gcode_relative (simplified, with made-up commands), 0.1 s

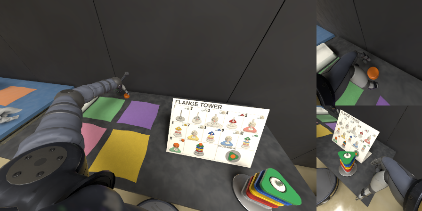R 398 -433 243, -20 28 -94, 81 59 0, 72, tips 15 -12 123, 16 106 124, 6 43 74, -10 40 66, -22 39 60. L 636 670 63, 42 -10 -90, -24 -97 0, 76, tips 15 -2 124, 23 -92 126, 6 -92 125, -10 -40 66, -21 -39 60. Base. Head 30 42. Camera 123 42 585, 64 37 -67, 50 -87 0

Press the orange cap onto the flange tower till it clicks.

T1 G91 G1 X0.0 Y0.0 Z0.0 A0.0 B0.0 C0.0 S72.2
T2 G91 G1 X1.6 Y1.9 Z-6.7 A0.0 B0.0 C0.0 S68.8
T2 M100 (thumb) 0.8 -3.4 0.1
T2 M100 (index) -0.9 -2.7 -0.8
T2 M100 (middle) 0.0 2.9 0.0
